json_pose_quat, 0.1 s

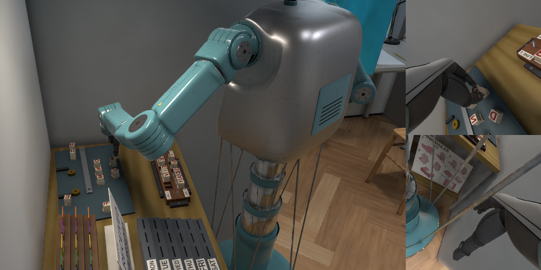R 161 -151 -5, -11 -10 -99, 76 63 -15, 96, tips 15 -12 123, 21 106 124, 4 106 125. L 387 373 88, 0 1 -100, -88 47 1, 6, tips 15 -32 124, 16 -61 126, 7 -45 62. Base. Camera -578 987 869, 57 -63 -53, -71 -70 7
{"right": {"position": [0.161, -0.151, -0.005], "rotation": [0.030, -0.423, -0.903, 0.069], "gripper": 0.096, "thumb": [0.015, -0.012, 0.123], "index": [0.021, 0.106, 0.124], "middle": [0.004, 0.106, 0.125]}, "left": {"position": [0.387, 0.373, 0.088], "rotation": [0.003, -0.514, 0.858, 0.006], "gripper": 0.006, "thumb": [0.015, -0.032, 0.124], "index": [0.016, -0.061, 0.126], "middle": [0.007, -0.045, 0.062]}, "base": [0.000, 0.000, 0.000]}

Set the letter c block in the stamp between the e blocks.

{"left": {"position": [0.360, 0.347, 0.088], "rotation": [0.000, -0.345, 0.939, 0.002], "gripper": 0.000, "thumb": [0.017, -0.048, 0.119], "index": [0.018, -0.045, 0.120], "middle": [0.007, -0.044, 0.063]}}
